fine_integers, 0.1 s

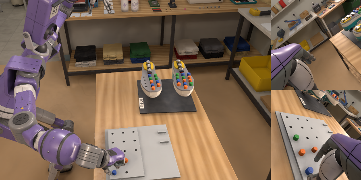R 459 -577 52, 2 2 -100, 75 66 3, 20, tips 15 22 124, 15 70 125, 7 43 74, -10 40 66. L 421 330 358, 0 0 -100, -100 0 0, 96, tips 15 12 123, 21 -106 124, 4 -106 125, -13 -107 122. Base. Camera 494 -1205 911, 7 79 -60, 100 -10 -1
45908,-57749,5169,12843,28512,445,1971,1487,2221,12390,1536,7034,12543,666,4349,7422,-1007,4045,6590,42135,33049,35807,22213,-22208,8,9600,1506,1202,12308,2107,-10568,12423,399,-10623,12529,-1252,-10688,12155,0,0,0

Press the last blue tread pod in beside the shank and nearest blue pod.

45917,-57649,3869,12838,28522,450,1492,1487,2521,12490,1536,6534,12543,664,4363,7359,-1005,4045,6600,42148,33041,35800,22213,-22207,6,9600,1506,1202,12308,2107,-10568,12423,399,-10623,12529,-1252,-10688,12155,3,6,2
